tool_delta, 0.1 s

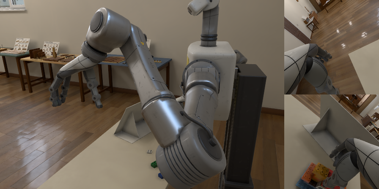R 242 751 1613, 0 100 0, -93 0 38, 51, tips 12 12 136, 23 92 138, 5 65 125, -11 43 71. L -181 250 632, 0 100 0, 97 0 -24, 104, tips 9 10 133, 25 -112 135, 6 -113 135, -11 -113 131. Base. Camera 917, -1 34 94, 100 2 0

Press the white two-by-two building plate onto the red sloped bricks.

R500500500500500500517t497480497i493518497m501482459r500500499 L500500500 B500500500
